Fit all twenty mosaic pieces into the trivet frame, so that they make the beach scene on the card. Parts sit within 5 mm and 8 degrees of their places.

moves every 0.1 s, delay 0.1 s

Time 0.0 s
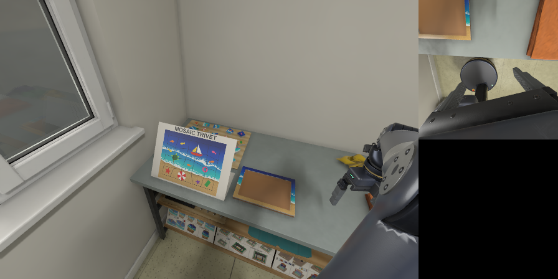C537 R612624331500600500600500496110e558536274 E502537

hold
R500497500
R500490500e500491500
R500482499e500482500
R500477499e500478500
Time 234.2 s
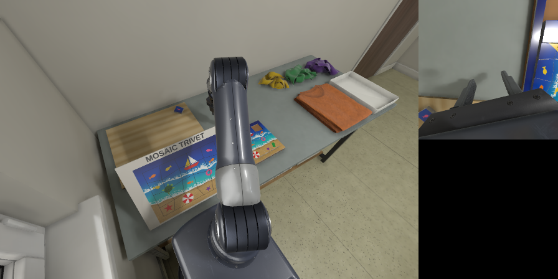C553 R515686428511599513576500436059e515575355 E471553

R440500524506486496500
R439501524506486497500
R441501524506486498500
R442501524506486498500
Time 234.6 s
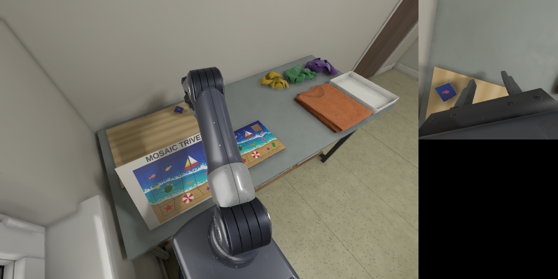C553 R491686438513597522587500451059e500585357 E471553

R446502522506487498500
R453503519506489498500
R468505513505492499500
R483508507
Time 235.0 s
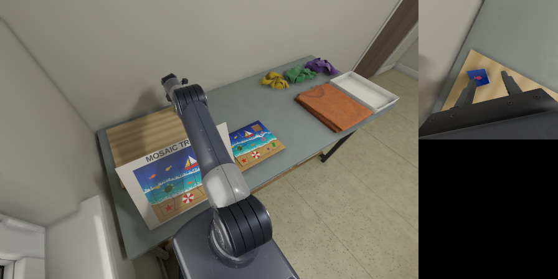C553 R464687450510594533596500471059e488600358 E471553

R493507503501498501500
R498503501
hold
hold
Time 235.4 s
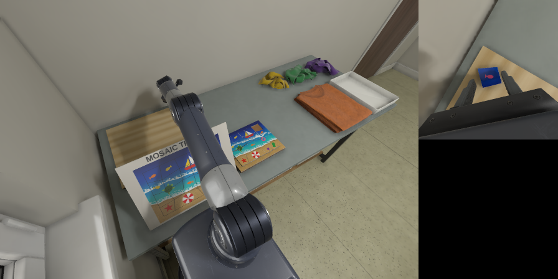C553 R459690452509593536597500475059e486607358 E471553

hold
hold
R502499500
hold
hold
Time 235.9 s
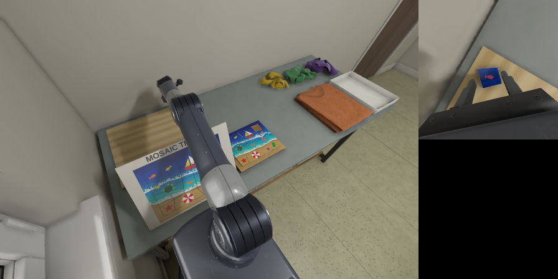C553 R459690452509593536597501475059e486607358 E471553

R501499499
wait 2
R501504499
R502509500
R502511500
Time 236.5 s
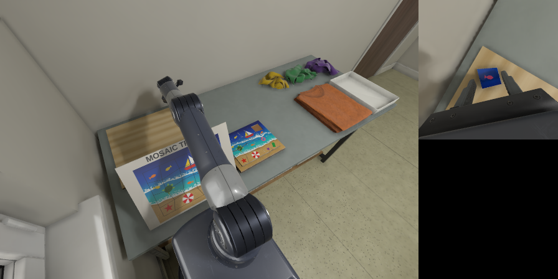C553 R459691452509593536597501475059e486607358 E471553

R501510499
R501507499
R501502499
hold
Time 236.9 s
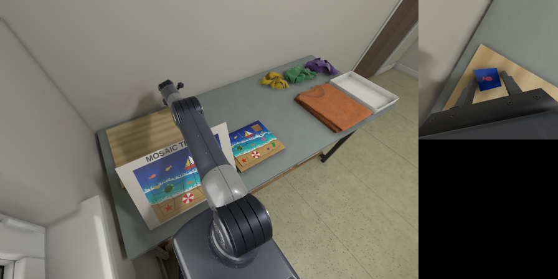C553 R460695452509593536597501475059e486611359 E471553

R500498499500500500485
hold
hold
hold
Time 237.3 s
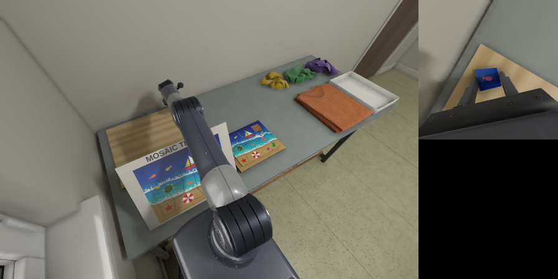C553 R460695452509593536597500475050e486611359 E471553

R501498499
R501491499501500500494
R501485500
R500489499500500500500
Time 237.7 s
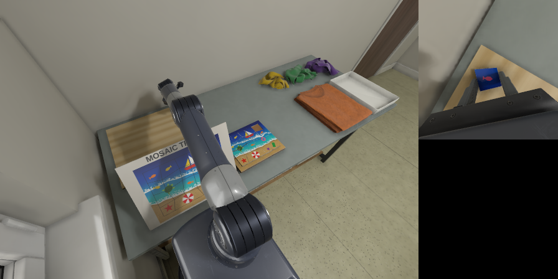C553 R460693452509593536597501475049e486609358 E471553

hold
R501499499
hold
hold
R504495498500502500500
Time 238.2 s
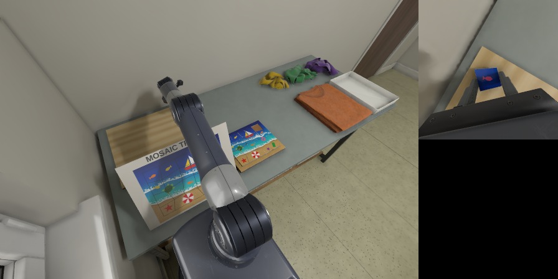C553 R460691452509593536597500475049e486607358 E471553

R510491496500506500500
R524490492500514500500
R539492488500523500500
R554494483500532500500
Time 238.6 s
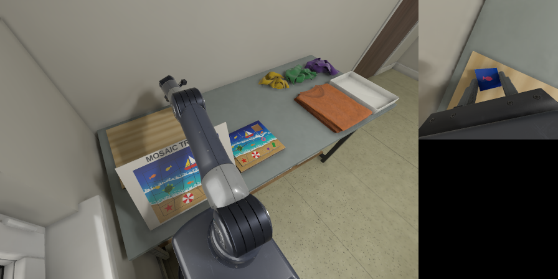C553 R467688450514593534592500461049e488602358 E471553

R563495479500538500500
R566496479499540500500
R569496478499542500500
R569497478500542500500
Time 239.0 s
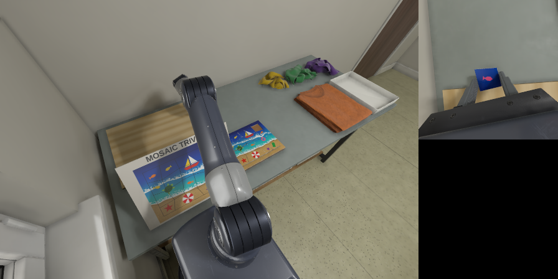C553 R494687441530593521555500417049e496591358 E471553

R568497478500541500500
R567498478499541500500
R568499477499542500500
R569500477500542499500
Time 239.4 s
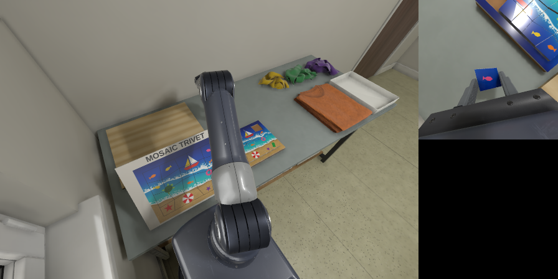C553 R524686431537593499496500400049e510587360 E471553

R568500478500541499500
R567501478500541500500
R565501479500540500500
R557502481500535500500
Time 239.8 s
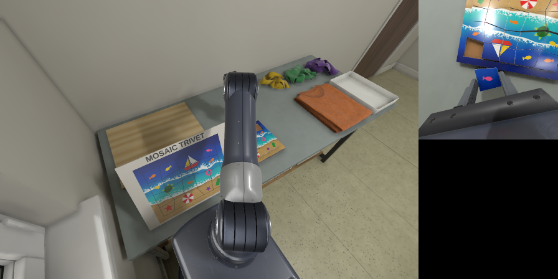C553 R549686423531593480444500417049e527590362 E471553

R546504484500528500500
R529505490500517500500
R514507494500508500500
R505505497500503499500
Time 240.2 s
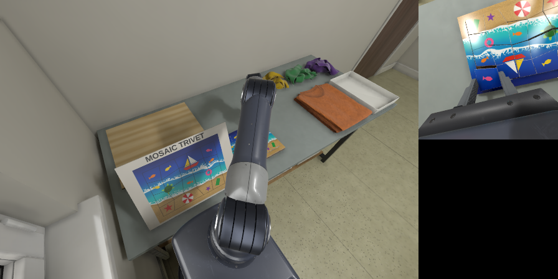C553 R570689416519593468414500449049e541595362 E471553

hold
hold
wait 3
R499499499
hold
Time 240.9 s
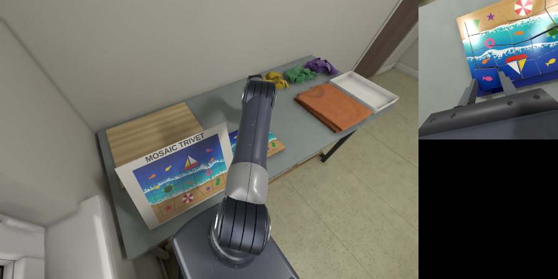C553 R570690416519593468413501450049e542596362 E471553

hold
hold
R500501499
R500504499
R500505499
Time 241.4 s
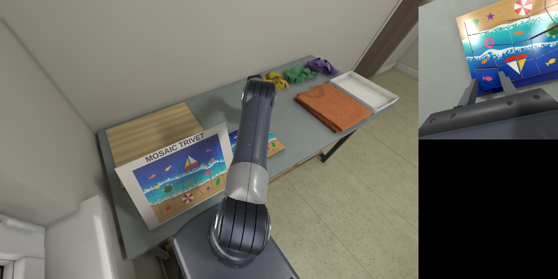C553 R570690416519593468413500450049e542596362 E471553

R500504499
R499503498
R499502497
R499501497
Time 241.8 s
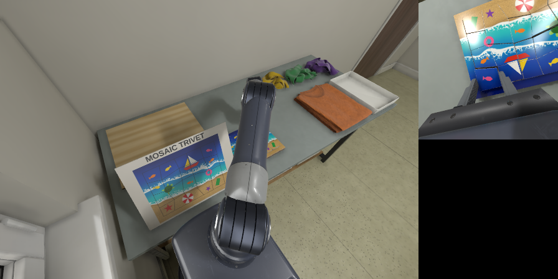C553 R570692416519593468413501450049e542598362 E471553

hold
R500500499
hold
hold
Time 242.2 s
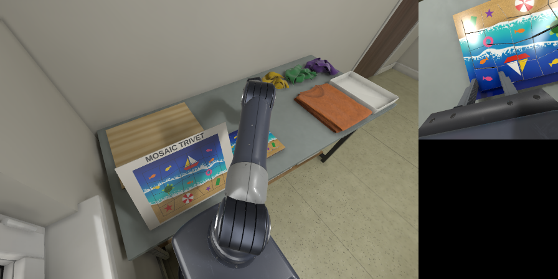C553 R570693415519593468413501450049e542598362 E471553

hold
R500499498500500500515
R500499499500500500504
R500499499
hold
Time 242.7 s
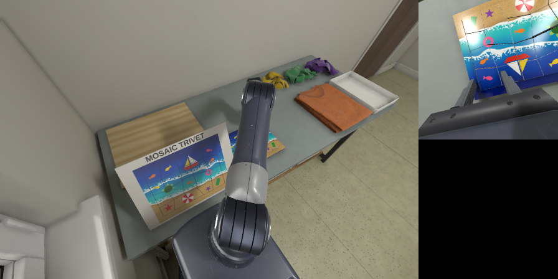C553 R570693415519593468413500450058e542598362 E471553

R500495499
R500488499
R501481498501500501540
R504478497502500501540
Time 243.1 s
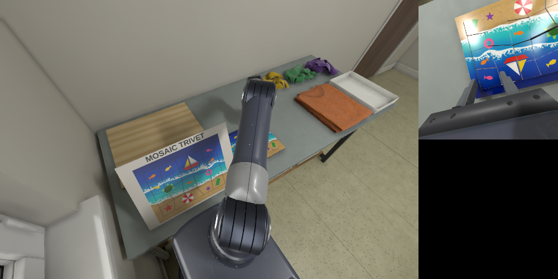C553 R570690415519593468413500450053e542596362 E471553

R515475494504500502540
R529471488507500505540
R543466482511500507537
R554461477515501508500
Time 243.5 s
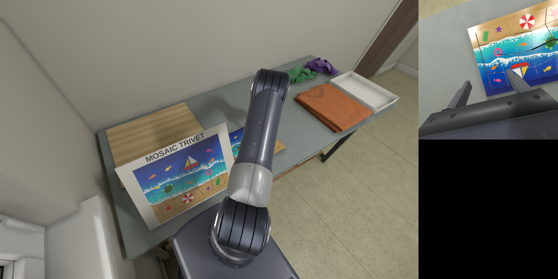C553 R579678412514596476414500450086e547584356 E471553

R554464477515501509500
R548471480513500508500
R534485486510500505500
R519499491506500503500
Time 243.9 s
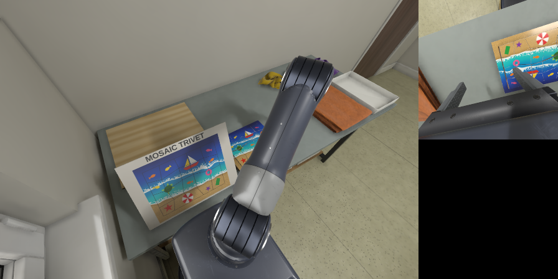C553 R601665403502600497413500450109e560568342 E471553

R507506496
hold
hold
hold
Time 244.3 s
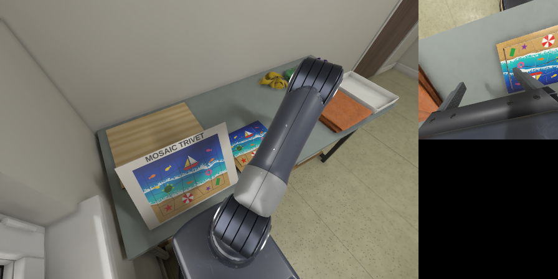C553 R604666401500600500413500450109e564568339 E471553

hold
hold
hold
hold
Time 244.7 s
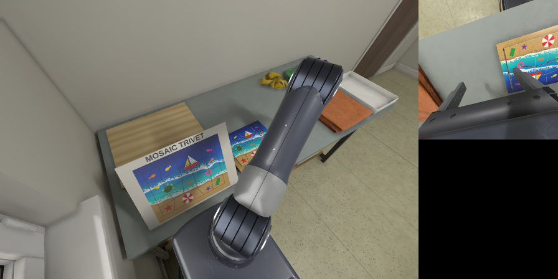C553 R604666401500600500413500450109e564567339 E471553

hold
hold
hold
hold
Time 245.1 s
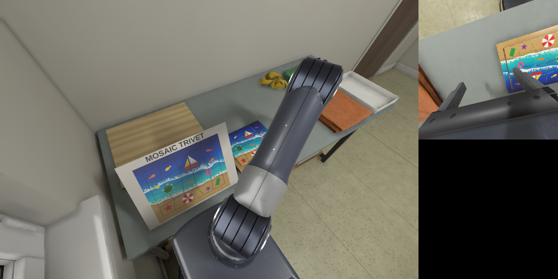C553 R604666401500600500413500450109e564567339 E471553

done
